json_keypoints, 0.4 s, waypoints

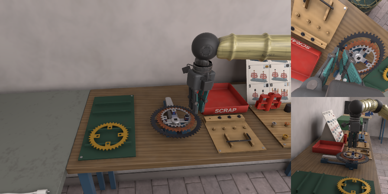R 673 -108 110, 0 0 -100, -6 100 0, 15. Camera 119 229 558, 81 -20 -55, -25 -97 -2
{"arm": {"points": [673.4, -108.6, 230.3, 674.1, -125.6, 110.3, 672.1, -90.9, 110.4]}}

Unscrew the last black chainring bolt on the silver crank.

{"arm": {"points": [667.4, -75.0, 230.7, 655.3, -87.4, 110.7, 679.1, -62.0, 110.7]}}
